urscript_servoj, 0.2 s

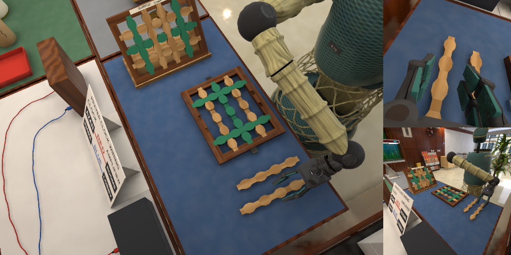R joints 107 -12 72 95 59 87 117, 675 354 79, 76 -6 -64, -7 -100 0, 50. Torso joints 473. Camera 978 395 1036, -13 -39 -91, -88 47 -7
servoj([1.8752, -0.2091, 1.2577, 1.6616, 1.0237, 1.5149, 2.0361])
rq_move(141)
set_torso([0.473])

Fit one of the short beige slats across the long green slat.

servoj([1.8613, -0.2137, 1.2437, 1.6556, 1.0116, 1.5078, 2.0432])
